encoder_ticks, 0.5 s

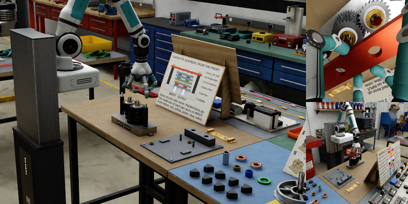R joints 9 16 135 -1 28 -8, 420 -58 179, 0 -1 -100, 100 -1 0, 48, tips 0 -33 136, 103 -36 137, 18 26 134, -17 27 133, -97 -34 140. Torso joints 839. Base. Camera -803 -1834 817, 56 77 -31, 81 -59 2
2153,2229,3588,2042,2371,1952,48,0,-33,136,103,-36,137,18,26,134,-17,27,133,-97,-34,140,839,0,0,2048

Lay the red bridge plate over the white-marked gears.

2107,2231,3635,2050,2327,1990,33,0,-21,129,99,-32,140,18,15,129,-17,15,127,-94,-30,142,839,0,0,2048
